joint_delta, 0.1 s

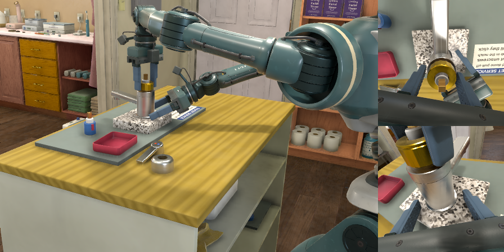R joints 83 -17 -118 38 -16 10 -61, 601 266 57, 40 80 -43, 89 -45 0, 81. L joints 102 31 -102 52 -78 91 -148, 608 284 147, 0 -1 -100, 21 -98 1, 56. Torso joints 335. Base. Camera -461 952 442, 74 -59 -32, -61 -79 3

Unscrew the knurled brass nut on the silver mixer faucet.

R494489484482499513506500 L493496510489492504340486 B500500500
